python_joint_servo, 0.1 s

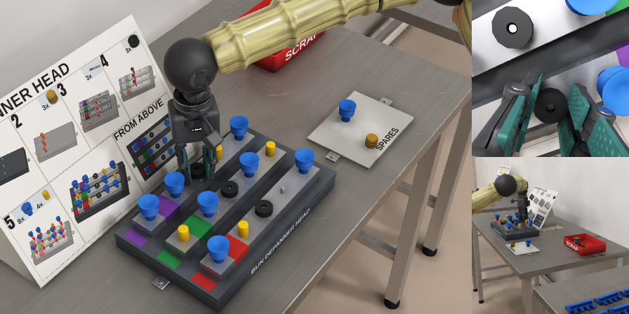R joints 129 39 57 98 -62 -81 103, 758 -192 933, 0 -1 -100, 82 57 -1, 28. Torso joints 430. Base. Camera 343 642 1871, 27 -66 -70, -93 -38 0
arm.servo_j([2.243, 0.672, 0.992, 1.704, -1.078, -1.410, 1.805])
arm.gripper.move(0.028)
torso.move(0.430)
base.move(0.000, 0.000, 0.000)

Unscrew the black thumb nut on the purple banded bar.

arm.servo_j([2.200, 0.694, 1.058, 1.701, -1.113, -1.447, 1.345])
arm.gripper.move(0.017)
torso.move(0.429)
